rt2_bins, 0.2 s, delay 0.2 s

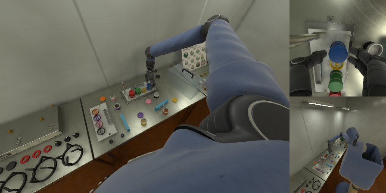R 773 -484 92, 0 0 -100, -100 2 0, 63, tips 0 -43 177, 15 42 178, -15 43 178. Base. Head -30 52. Camera 123 -47 888, 53 -31 -79, -50 -86 0

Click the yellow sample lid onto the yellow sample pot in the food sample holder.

0 129 128 133 128 128 128 137 128 128 128 128 128 128 128 128 128 128 128 128 128 128
